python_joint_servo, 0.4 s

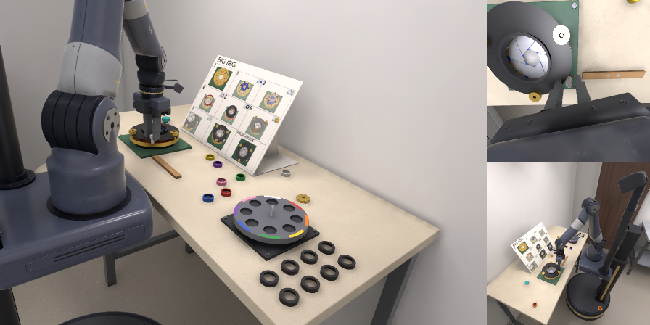R joints -44 29 108 1 42 28, 316 252 64, 0 1 -100, 27 -96 -1, 25. Torso joints 488. Base. Camera -109 -676 468, 59 68 -43, 78 -61 9
arm.servo_j([-0.772, 0.510, 1.888, 0.010, 0.740, 0.495])
arm.gripper.move(0.025)
torso.move(0.488)
base.move(0.000, 0.000, 0.000)

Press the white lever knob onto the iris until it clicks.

arm.servo_j([-0.790, 0.384, 1.869, 0.008, 0.885, 0.516])
arm.gripper.move(0.068)
